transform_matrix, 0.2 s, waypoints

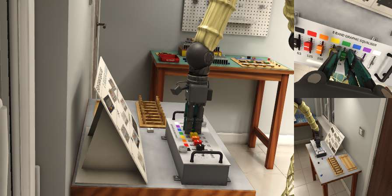R 617 -433 81, 0 0 -100, -81 -59 -1, 20. Camera 1751 53 517, -83 -48 -28, -52 85 7
matrix: 0.586 -0.810 0.005 0.617 -0.810 -0.586 0.004 -0.433 -0.001 -0.006 -1.000 0.081; gripper: 0.020

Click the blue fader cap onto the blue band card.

matrix: 0.586 -0.810 0.005 0.617 -0.810 -0.586 0.004 -0.434 -0.001 -0.006 -1.000 0.094
